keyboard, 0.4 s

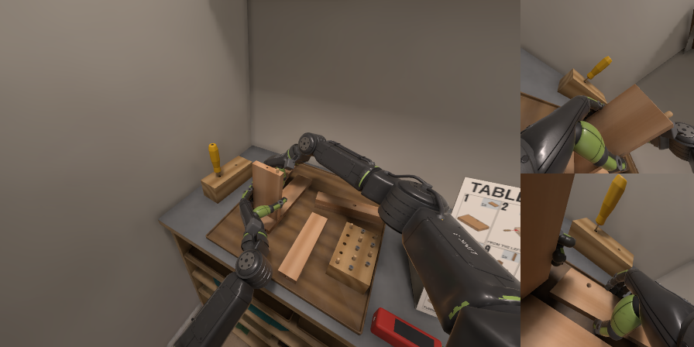R 38 498 580, -9 100 -1, -83 -7 55, 55, tips 15 12 124, 21 82 125, 4 83 125, -13 84 122, -27 79 109. L 22 423 451, 61 -1 79, 79 0 -61, 86, tips 15 5 124, 21 -104 125, 4 -88 127, -12 -93 123, -29 -96 106. Base. Head -13 38. Camera 522, 0 61 79, 100 0 0

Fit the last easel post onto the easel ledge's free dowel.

R> d7 s3 x15 L> x15
